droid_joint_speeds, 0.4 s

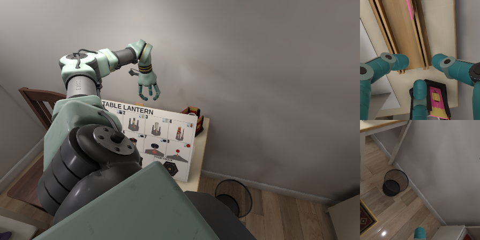R joints 17 61 17 128 -97 96 -142, 380 -260 418, 34 78 -52, 92 -39 2, 142, tips 0 -82 147, 71 41 147, -71 41 147. L joints 41 82 -49 66 -121 96 10, 359 688 172, 0 0 -100, 55 83 0, 32, tips 0 25 147, 20 -12 146, -21 -12 147. Torso joints 478. Base. Head 52 47. Camera 73 64 714, 41 54 -73, 79 -61 0

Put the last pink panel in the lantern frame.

[0.00, 0.00, 0.00, 0.00, 0.00, 0.00, 0.00, 0.00, 0.000, 0.000, 0.000, 0.000, 0.000, 0.000, 0.000, 0.000, 0.000, -0.19, -0.05, -0.05, -0.46, 0.31, -0.28, -0.89, 0.77, 0.000, 0.000, 0.000, 0.000, 0.000, 0.000, 0.000, 0.000, 0.000, 0.000, 0.000, 0.000, 0.000, 0.00, 0.00]
